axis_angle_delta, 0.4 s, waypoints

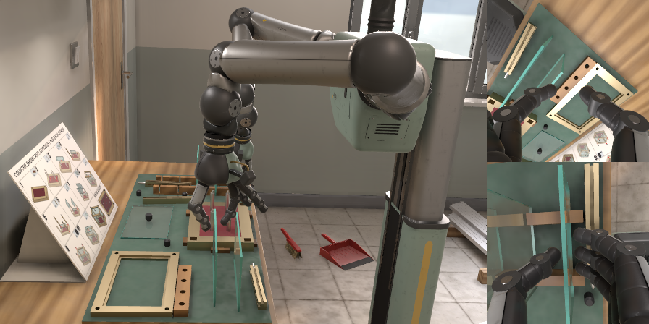R 386 -294 69, 9 -34 -94, -100 -3 -8, 15, tips 0 -17 145, 23 15 146, 0 15 146, -23 15 146. L 457 386 218, 0 -1 -100, 82 57 0, 26, tips 0 23 145, 23 -102 129, 0 -21 146, -23 -99 132. Base. Camera 479 1323 656, -7 -95 -32, -100 6 5

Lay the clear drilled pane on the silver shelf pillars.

right position: 0.0 0.0 0.0; gripper: 0.5; thumb: 0.0 0.6 0.0; index: 0.0 -0.4 0.0; middle: 0.0 -0.4 0.0; ring: 0.0 -0.4 0.0
left position: 0.0 0.0 0.0; thumb: 0.0 0.0 0.0; index: 0.0 0.0 0.0; middle: 0.0 -0.1 0.0; ring: 0.0 -0.4 -0.4
